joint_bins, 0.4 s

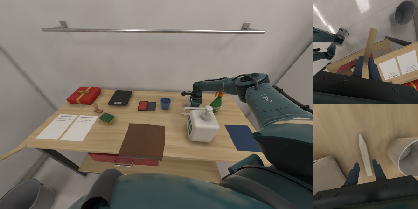R joints 82 48 -122 50 112 -59 -63, 521 -481 799, -1 0 -100, 87 -50 -1, 36. L joints 93 78 -81 116 96 -100 -27, 375 365 1050, -1 0 -100, 90 43 -1, 15. Torso joints 423. Base. Head -22 42. Camera 107 -31 1358, 69 -28 -67, -37 -93 0

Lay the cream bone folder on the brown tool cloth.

116 122 132 117 130 134 124 83 128 128 128 128 128 128 128 24 128 128 128 128 128 128
